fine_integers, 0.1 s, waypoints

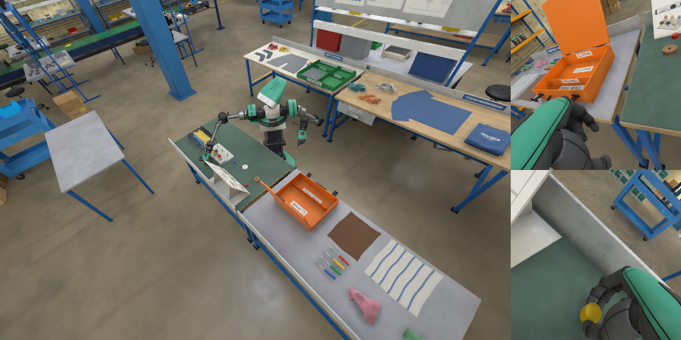R 443 -707 42, 0 0 -100, 72 -69 0, 19, tips 15 28 124, 24 62 125, 6 61 125, -10 42 56, -22 42 51. L 450 203 183, 6 -19 -98, -98 19 -9, 23, tips 15 -21 124, 15 -73 125, 6 -43 74, -10 -40 66, -21 -39 60. Base. Camera 1903 -119 1656, -63 -6 -78, 5 99 -12
44345,-70734,4221,28910,12283,66,1877,1476,2792,12399,2418,6189,12545,601,6149,12493,-1016,4212,5627,-2191,4187,5102,44997,20304,18270,19365,-23607,2814,2262,1483,-2054,12427,1525,-7291,12540,635,-4341,7409,-951,-4003,6615,-2130,-3929,5993,0,0,0

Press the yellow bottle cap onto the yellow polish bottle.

44345,-70734,7221,28971,12398,51,467,1772,5341,11499,2160,4835,12042,579,4907,11942,-1014,4256,5586,-2120,4079,5217,45092,20341,18172,19387,-23538,2749,2236,1496,-2040,12426,1520,-7296,12538,630,-4341,7419,-959,-4024,6548,-2074,-3954,5836,-1,7,3
